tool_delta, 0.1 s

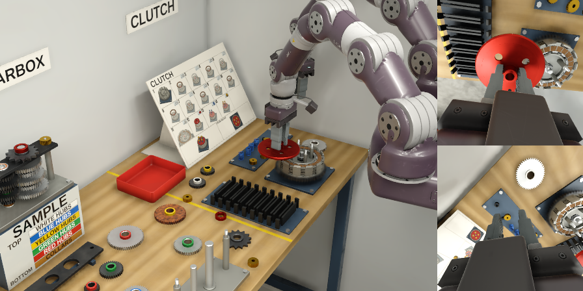R 259 839 1812, 0 100 0, 47 0 -88, 30. L 174 861 1521, 0 100 -1, 59 1 80, 25. Base. Camera 1019, 0 50 87, 100 0 0

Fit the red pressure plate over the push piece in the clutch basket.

R500500500 L490551501499500495475 B500500500
